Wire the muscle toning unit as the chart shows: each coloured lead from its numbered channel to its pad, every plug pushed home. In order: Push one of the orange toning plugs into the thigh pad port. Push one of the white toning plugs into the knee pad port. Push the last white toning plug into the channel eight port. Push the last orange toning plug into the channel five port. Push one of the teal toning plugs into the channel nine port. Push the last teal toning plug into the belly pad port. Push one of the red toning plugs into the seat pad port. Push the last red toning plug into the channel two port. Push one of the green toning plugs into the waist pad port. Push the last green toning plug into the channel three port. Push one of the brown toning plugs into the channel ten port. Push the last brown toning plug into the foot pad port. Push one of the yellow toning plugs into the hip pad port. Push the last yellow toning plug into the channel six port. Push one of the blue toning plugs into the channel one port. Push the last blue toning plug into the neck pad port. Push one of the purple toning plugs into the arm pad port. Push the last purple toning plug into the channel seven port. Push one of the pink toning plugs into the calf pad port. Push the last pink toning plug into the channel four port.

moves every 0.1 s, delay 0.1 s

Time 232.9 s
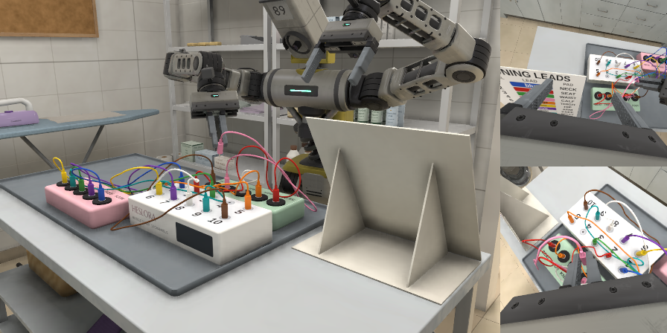C515 R483551490514579441403500477011e447509589 L538513465452579461437500578110e625505503

R507512450478510498500
R504520466480509499500
R503527483483508499500e503524491
R503528494487505499500e499527496
R503525498493503500500e499525498
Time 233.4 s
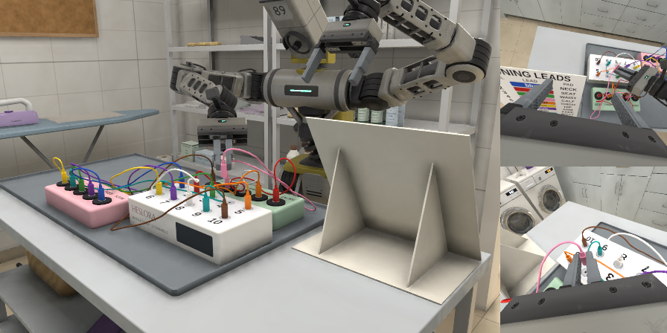C515 R486559468504553415400500495011e452519579 L538513465452579461437500578110e625505503

R501517500
R501507500499500500500
hold
hold
R503503503499500500500
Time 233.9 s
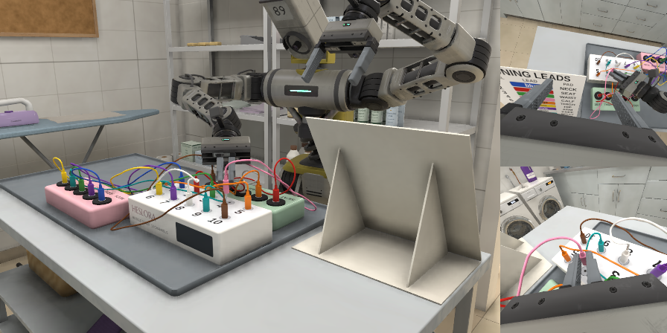C515 R487566468502547412400500497011e452526579 L538513465452579461437500578110e625506503

R506505505498500500500
R505506504
R502505502
R501507501
R500509500
